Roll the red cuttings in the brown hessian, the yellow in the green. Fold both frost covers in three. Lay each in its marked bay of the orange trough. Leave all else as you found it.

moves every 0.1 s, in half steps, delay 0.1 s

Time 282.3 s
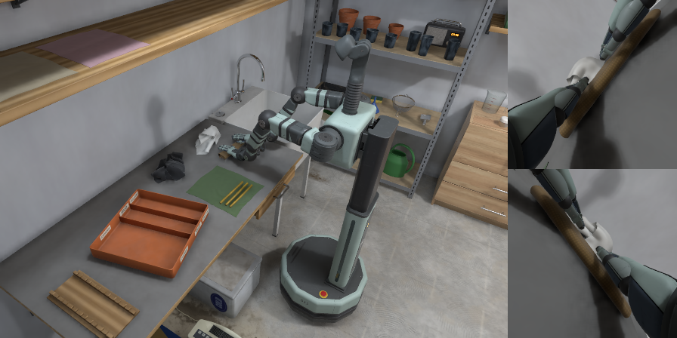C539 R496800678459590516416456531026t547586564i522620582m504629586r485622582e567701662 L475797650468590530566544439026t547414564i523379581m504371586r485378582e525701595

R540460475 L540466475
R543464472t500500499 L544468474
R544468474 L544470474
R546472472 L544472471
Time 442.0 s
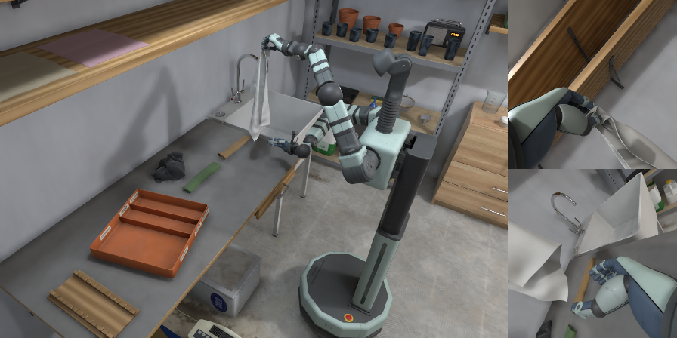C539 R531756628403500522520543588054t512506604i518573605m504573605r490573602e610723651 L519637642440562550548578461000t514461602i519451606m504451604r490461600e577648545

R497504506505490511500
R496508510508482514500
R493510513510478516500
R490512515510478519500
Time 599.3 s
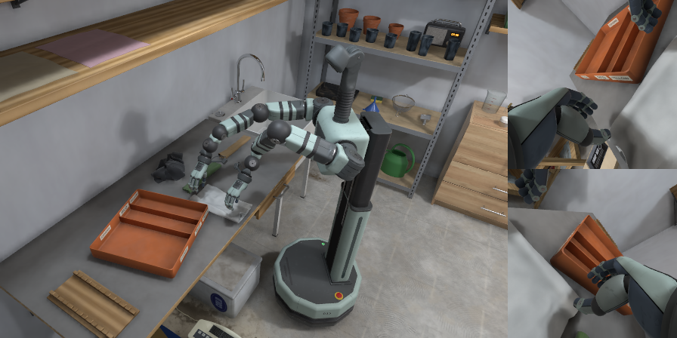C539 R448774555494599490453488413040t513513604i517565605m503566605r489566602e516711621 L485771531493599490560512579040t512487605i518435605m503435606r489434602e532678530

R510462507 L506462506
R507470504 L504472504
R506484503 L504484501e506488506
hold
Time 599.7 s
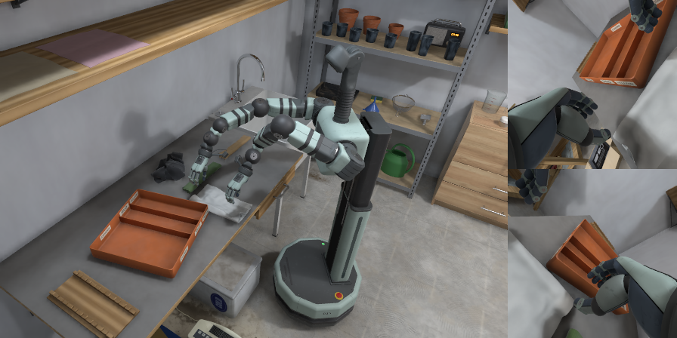C539 R449767557494599490453488413040t513513604i517565605m503566605r489566602e516706625 L486764532493599491560512579040t512487605i518435605m503435606r489434602e535672529

hold
hold
R504496518500506500500
R502496540500514500500t500499500i500501500r500501500
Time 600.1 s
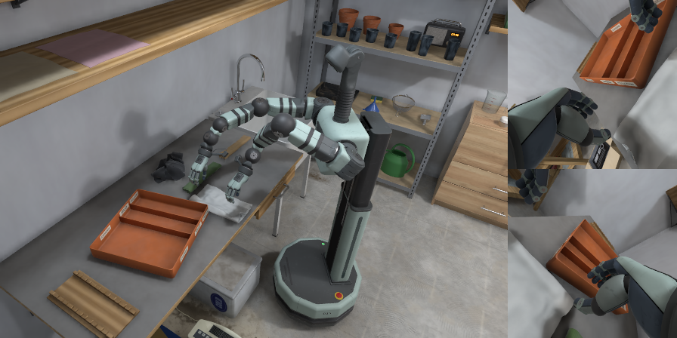C539 R449767557495599490452488413040t513513604i517565605m503566605r489566602e516705625 L486764532493599491560512579040t512487605i518435605m503435606r489434602e535671530

R499494565499522501500
R500494581499526501500m500501500
R500494589499530501500
R500494592500530500500t500499500i500501500m500501500r500501500e517504572
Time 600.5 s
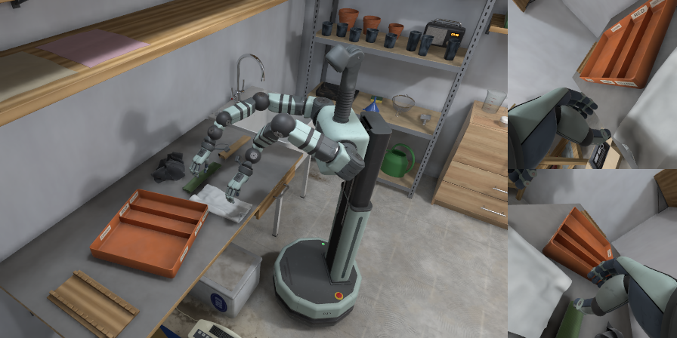C539 R448766575492599490436487425041t513512604i517566605m503566605r489567602e518705644 L486764532493599491560512579040t512487605i518435605m503435606r489434602e535671530

R500494592500530500500e522504565
R500494592500530500500t500499500i500501500m500501500e523504561
R499492590500532500500e523502553
R500494592500532500500t500499500i500501500m500501500r500501500e525504551
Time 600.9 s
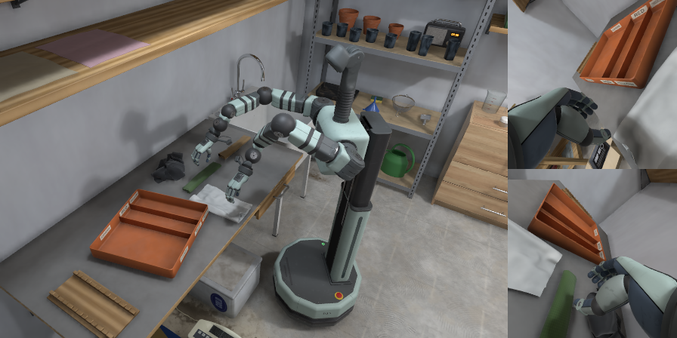C539 R448765593490599492422487439043t513512604i517567605m503567605r489567602e522705655 L486764532493599491560512579040t512487605i518435605m503435606r489434602e535671530

R500494592500530500500
R499494590501530501500t500499500i500501500m500501500r500501500
R499492590501532501500i500501500
R499492590500532500500t500499500i500501500m500501500r500501500
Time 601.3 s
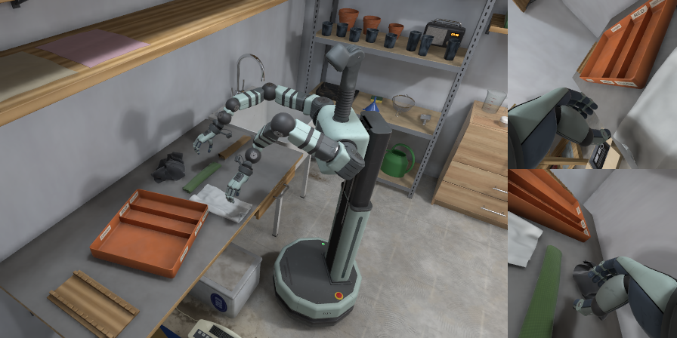C539 R447764615487599495409487462045t513511604i518568605m503568605r489568602e530705669 L486764532493599490560512579040t512487605i518435605m503435606r489434602e535671530

R499494590499530501500
R499494590499530501500t500499500i500501500m500501500r501502500
R499492590500532500500t500499500e519504523
R499492590500532500500t500499500i500501500m500501500r500501500e517506520
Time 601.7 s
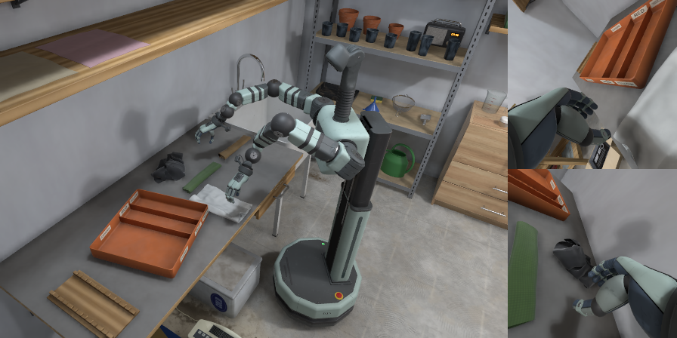C539 R446762636486599498402486484046t513510604i518569605m503569605r490570602e536704676 L486764532493599490560512579040t512487605i518435605m503435606r489434602e535671530

R499494590500530500500t500499500i500501500e517504517
R499492590501530501500t500499500i500501500m500501500r500501500
R499492588501530501500t500499500
R500492581500528500500t500499500i500501500
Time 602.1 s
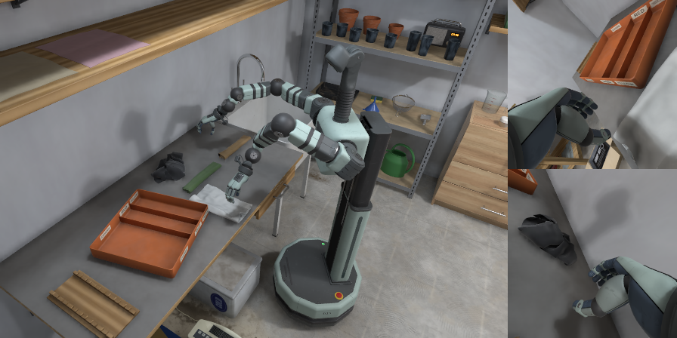C539 R445761656485599501401485507048t512509604i518570605m503570605r490571602e540704680 L486764532493599491560512579040t512487605i518435605m503435606r489434602e535671530

R500494566500522500500
R501496550500516500500
R502496525501510501500
hold
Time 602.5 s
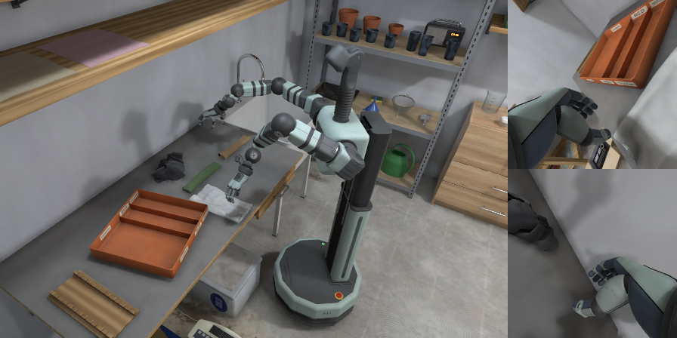C539 R444761667486599503403486519049t512508604i518570605m503570605r490571602e541704681 L486764532493599490560512579040t512487605i518435605m503435606r489434602e535671530

hold
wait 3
R501498496
hold
hold
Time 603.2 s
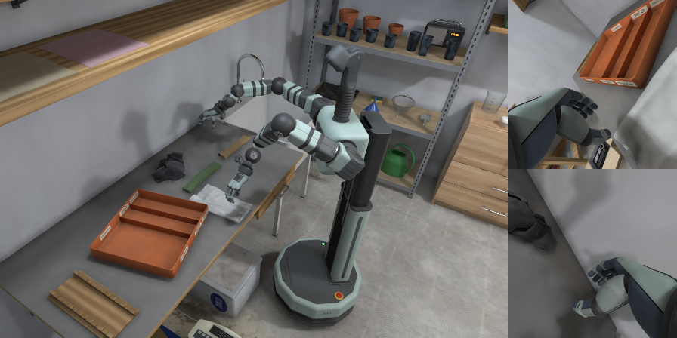C539 R444761667485599503403485520049t512508604i518570605m503570605r490571602e541704681 L486764532493599490560512579040t512487605i518435605m503435606r489434602e535671530

hold
B502502500
B507509501
B515520502
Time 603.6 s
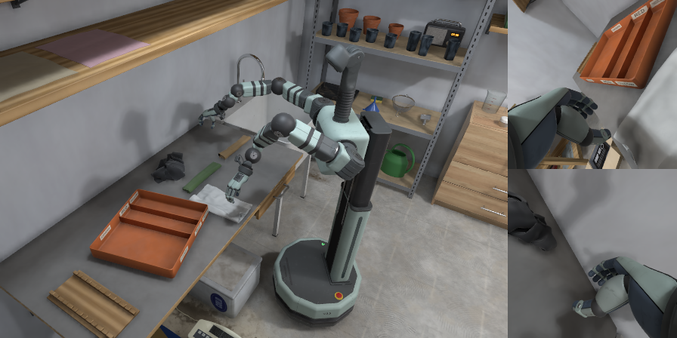C539 R444761666485599503403485520049t512508604i518570605m503570605r490571602e540704679 L486763531492599490560512579040t512487605i518435605m503435606r489434602e534671528

R499498490500500500500 B523530502
B529538503
B534544504
B537549504
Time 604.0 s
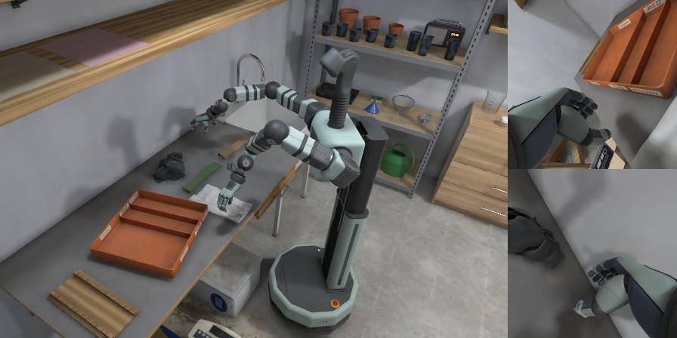C539 R434761650485599503403485519049t512508604i518570605m503570605r490571602e532704667 L477764515493599490559512580040t512487605i518435605m503435606r489434602e527672516

B538550504
R506496503 B537549504
B535546503
B532542503
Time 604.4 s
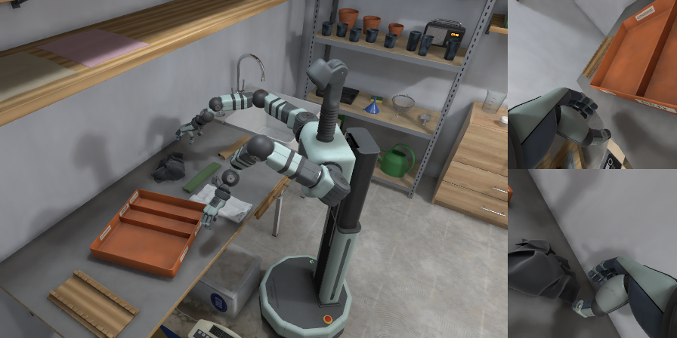C539 R418761625485599503403485518049t512508604i518570605m503570605r490571602e517704644 L463764491493599490558512580040t512487605i518435605m503435606r489434602e514671492

B527535503
B520526502
B513517501
hold
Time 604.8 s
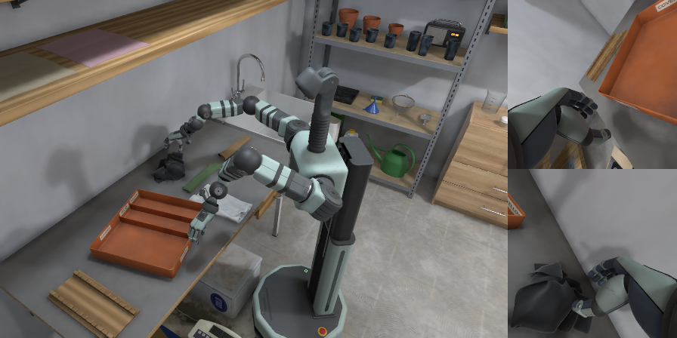C539 R409761608485599503403485517049t512508604i518570605m503570605r490571602e507704627 L454764474493599491558512581040t512487605i518435605m503435606r489434602e504671475

hold
hold
hold
hold
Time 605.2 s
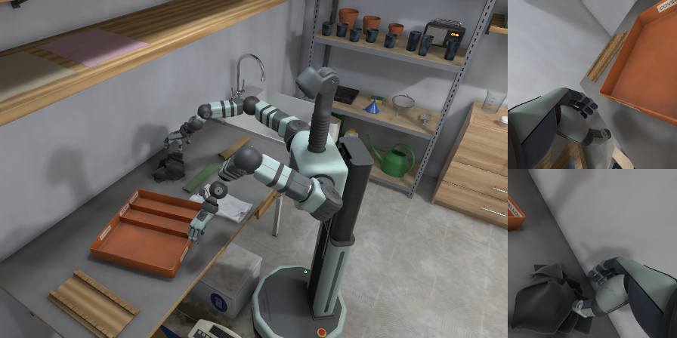C539 R409760609485599502403485517049t512508604i518570605m503570605r490571602e506704625 L455763475493599490558512581040t512487605i518435605m503435606r489434602e503671473

hold
hold
hold
hold
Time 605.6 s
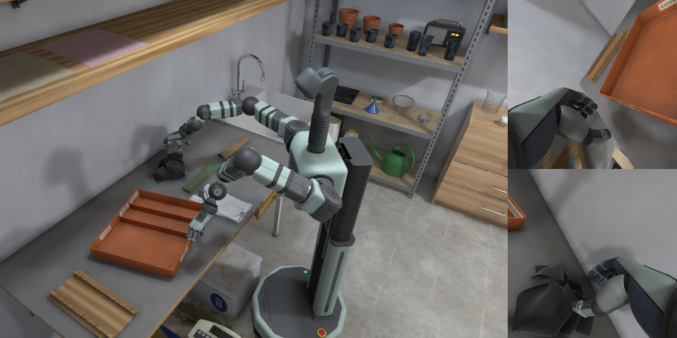C539 R408761608485599502403485517049t512508604i518570605m503570605r490571602e505704625 L454764474493599490558512581040t512487605i518435605m503435606r489434602e503671473

hold
hold
R504498501 B500500501
R508498506500502500500 B500500504
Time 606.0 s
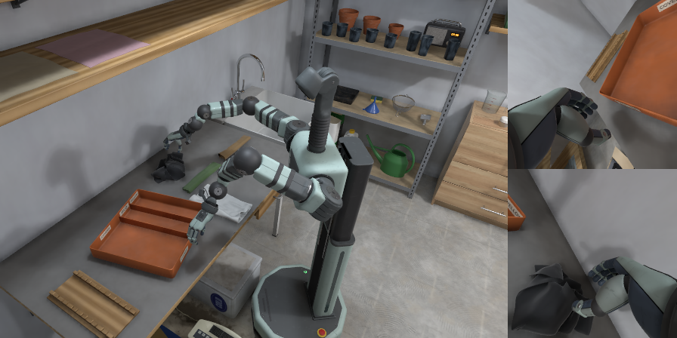C539 R409761608485599502403485517049t512508604i518570605m503570605r490571602e505704625 L454764474493599490558512581040t512487605i518435605m503435606r489434602e503671473

R513498513 B500500507
R517496520500504500500 B501500509
R518496527500506500500 B501500511
R521498533500506500500 B501500514
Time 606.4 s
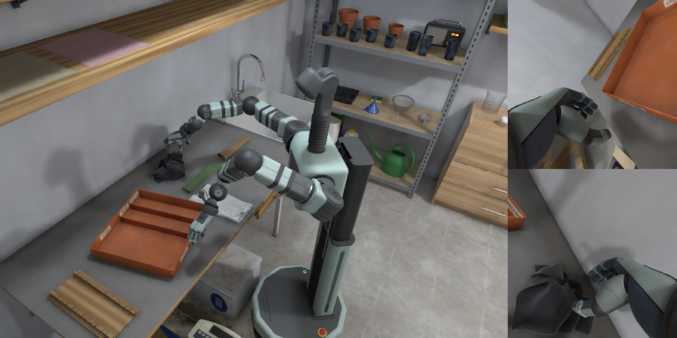C539 R409760608485599502403485518049t512508604i518570605m503570605r490571602e505704625 L455764472493599490556512582040t512487605i518435605m503435606r489434602e504671472

R523500536500506500500 B500500516
R528498540501506501500 B501501518
R532498544501508501500 B501501519
R532496547500508500500 B501500521
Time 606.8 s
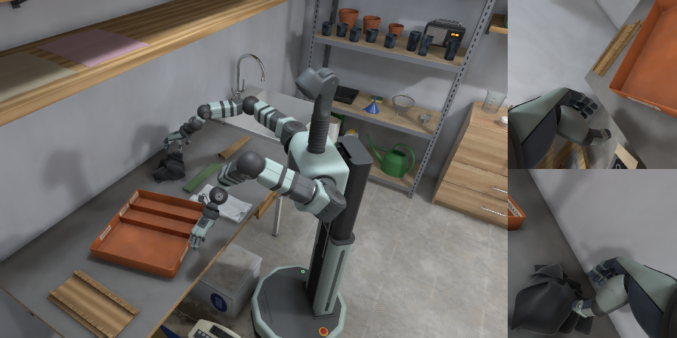C539 R409761608485599502403485517049t512508604i518570605m503570605r490571602e505704626 L457764465494599490552512585040t512487605i518435605m503435606r489434602e506671468

R532498550500508500500 B501500522
R533498551500510500500 B501500523
R535498553500510500500 B501501523
R535498553500510500500 B501501523
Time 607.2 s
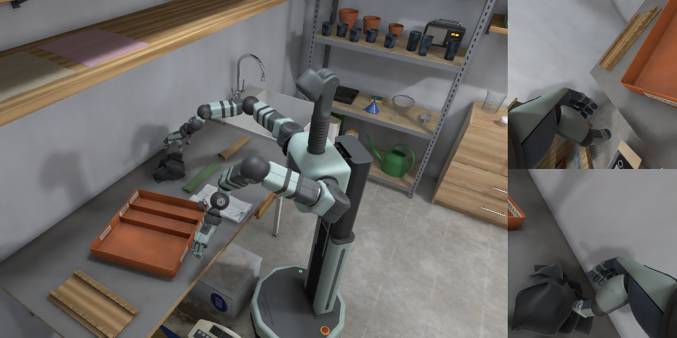C539 R408761608485599502403485517049t512508604i518570605m503570605r490571602e505704626 L461764456494599489545512588040t512487605i518435605m503435606r489434602e510671462

R536498551500508500500 B501500523
R535498550500508500500 B501500523
R533498551500508500500 B501500522
R530498549500508500500 B501501520
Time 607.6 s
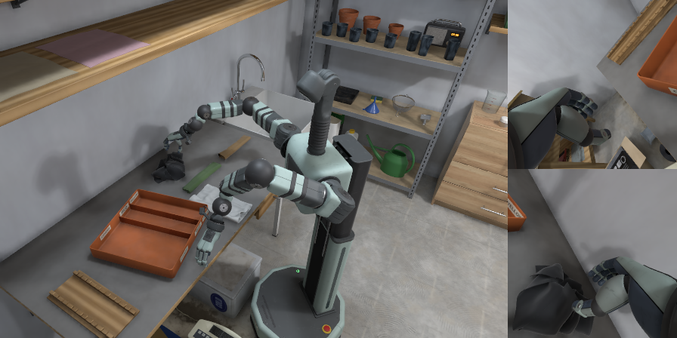C539 R409761608485599502403485517049t512508604i518570605m503570605r490571602e505705626 L465764448495599489539512591040t512487605i518435605m503435606r489434602e514671457

R529498544500508500500 B501500519
R528498540500508500500 B501500518
R525498534500506500500 B501500516
R522498531500506500500 B501501514
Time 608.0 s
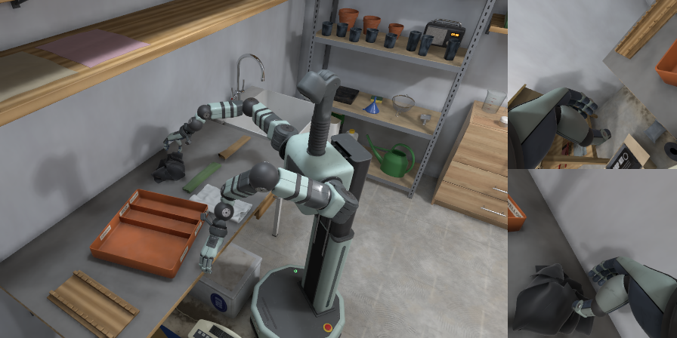C539 R409761608485599502403485517049t512508604i518570605m503570605r490571602e505706626 L469764442496599489534512593040t512487605i518435605m503435606r489434602e516671454

R518498527 B501500512
R514496520500504500500 B501500510
R511498514 B500500507
R507498507
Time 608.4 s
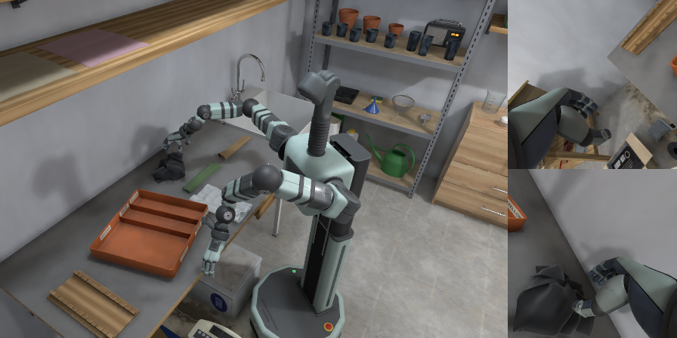C539 R408761608485599502403485517049t512508604i518570605m503570605r490571602e505707625 L471764438496599489531512594040t512487605i518435605m503435606r489434602e518671451

B500500501
hold
hold
hold
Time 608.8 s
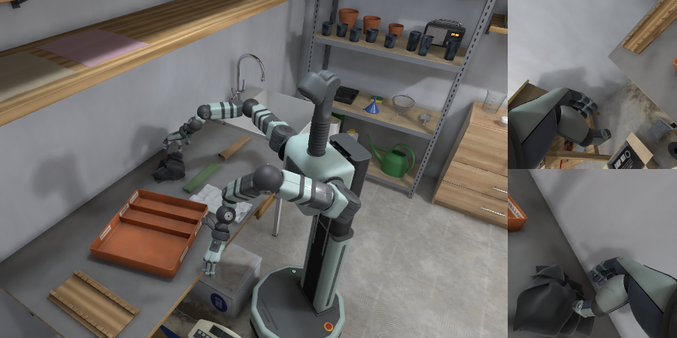C539 R408761608485599502403485517049t512508604i518570605m503570605r490571602e505707625 L472764438496599489531512594040t512487605i518435605m503435606r489434602e519671451

R500504500499502496500
R496510501497502491500t500501500i500498500m500499500r500498500
R489516503497502486500t500504500
R483520503497504483500t500502500i500499500r500499500
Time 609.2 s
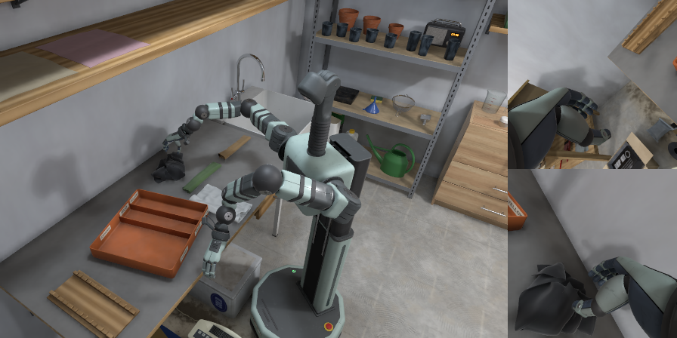C539 R407763608491600501402491518047t512509604i518569605m503569605r490570602e501706623 L472764438496599489531512594040t512487605i518435605m503435606r489434602e519672451

R480522503496504482500t500503500i500498500m500499500r500498500
R482524504495504480500t501510499i500494500m500496500r500497500
R484524504496506479500t500502500i500497500m500497500
R483524503496506479500t500508499i500495499m500497499r500497500
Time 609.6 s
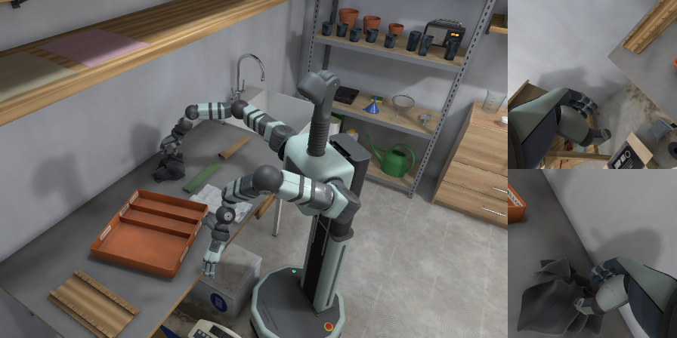C539 R403768609504600498402505521039t513515604i518566605m503567605r490568602e493705617 L471764438496599489531512594040t512487605i518435605m503435606r489434602e519672451

R482526504496504479500t499498500i500499500m500498500
R483526503495504480500t500499500i500499500
R487522501496504484500t500500501r500498500
R494522503499504487500t500506500i500497500m500499500
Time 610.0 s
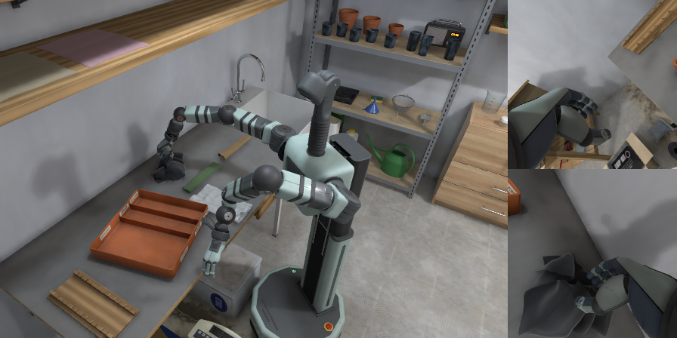C539 R399775610521597493406522524036t513516604i518564605m503565605r490565602e477705599 L471764438496599489531512594040t512487605i518435605m503435606r489434602e519671451

R497518506497504489500t500499500i500499500m500499500e452524405
R487504504t500499500m500498500r500499500e463530416
R484494501500502497500e480528447
R500502497500502492500e493520479
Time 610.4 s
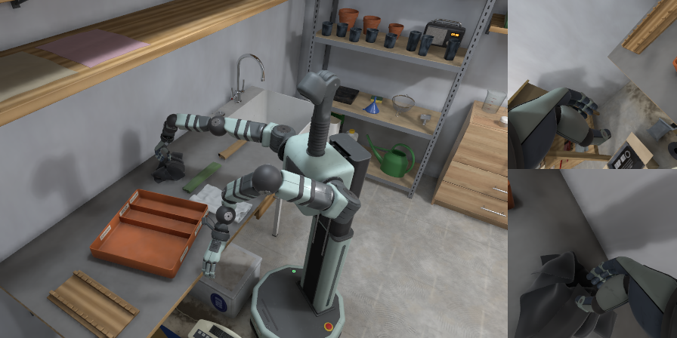C539 R396777611526596492407528525034t513517604i518562605m503563605r490564602e470709586 L471764438496599489531512594040t512487605i518435605m503435606r489434602e519671451

hold
R510500502500500497500
hold
hold
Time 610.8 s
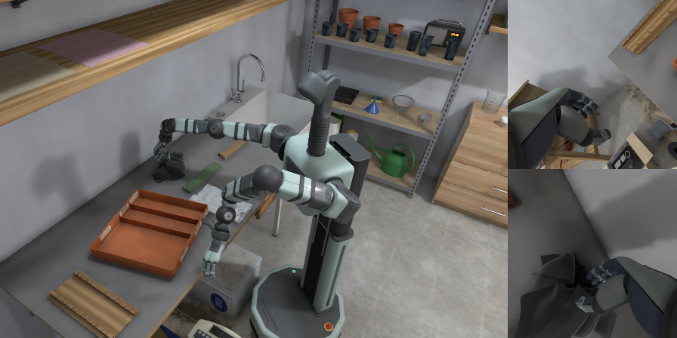C539 R396778611530595491409531526034t513516605i518563605m503563605r490564602e469711583 L471764438496599489531512594040t512487605i518435605m503435606r489434602e519671451

R509498497
hold
hold
R508504500
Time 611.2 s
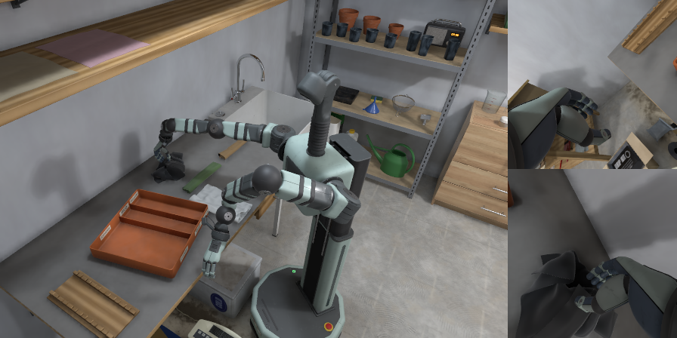C539 R396778611530595491409531526034t513516605i518563605m503563605r490564602e469711584 L471764438496599489531512594040t512487605i518435605m503435606r489434602e519671451

R510512502
R510516502
R510514502
R511514503
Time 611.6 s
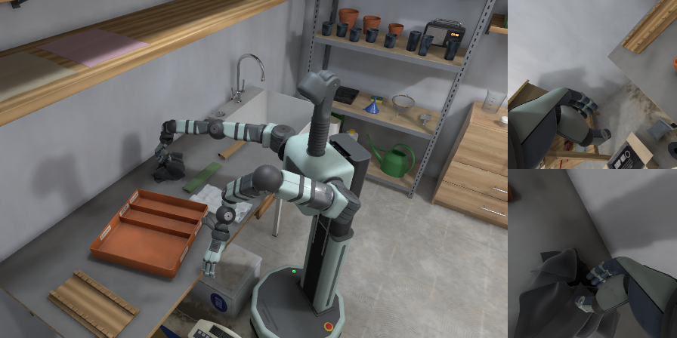C539 R397781611530595491409531526034t513516605i518563605m503563605r490564602e470712584 L471764438496599489531512594040t512487605i518435605m503435606r489434602e519671451

R511514503
hold
R507500499
hold
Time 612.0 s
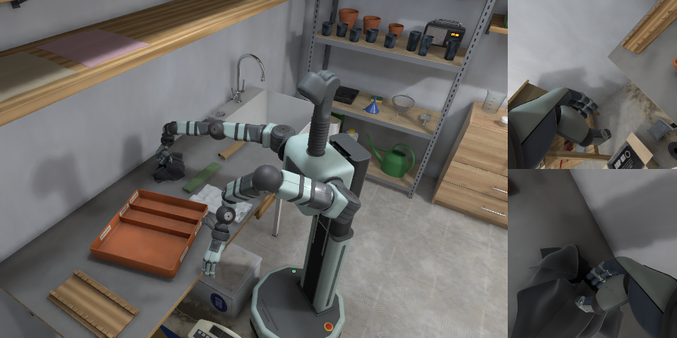C539 R397784612530595491409531526034t513516605i518563605m503563605r490564602e470713585 L471764438496599489531512594040t512487605i518435605m503435606r489434602e519671451

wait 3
R509496497
R510496496
hold
hold
